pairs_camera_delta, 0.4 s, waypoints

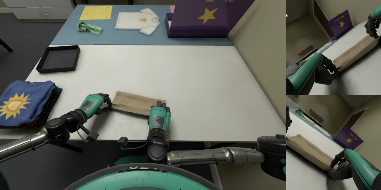R 49 84 528, 6 8 99, 17 -98 7, 13, tips 16 33 126, 20 45 119, 4 77 126, -13 76 122, -27 78 109. L -159 52 557, 24 19 95, -33 94 -10, 2, tips 16 -40 124, 21 -52 123, 4 -62 125, -13 -63 122, -27 -65 109. Base. Head 0 51. Camera 1298, 0 -54 -84

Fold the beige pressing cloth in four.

R: position x=+1 y=-5 z=-3 rotation rx=-0.8 ry=+0.0 rz=+0.0 grip=-13 thumb thumb_x=+1 thumb_y=+6 thumb_z=-1 index index_x=+0 index_y=-4 index_z=-2 middle middle_x=-1 middle_y=+1 middle_z=+0 ring ring_x=+0 ring_y=-1 ring_z=+0 little little_x=+0 little_y=+0 little_z=+0 | L: position x=+1 y=-7 z=-4 rotation rx=-0.2 ry=-0.2 rz=+0.1 grip=-2 thumb thumb_x=+0 thumb_y=-5 thumb_z=-1 index index_x=-1 index_y=+4 index_z=-2 middle middle_x=+0 middle_y=+0 middle_z=+1 ring ring_x=+0 ring_y=+0 ring_z=+0 little little_x=+0 little_y=+0 little_z=+0 | base forward=+0 left=+0 turn_left=+0.0 | head pan=+0.0 tilt=-0.1
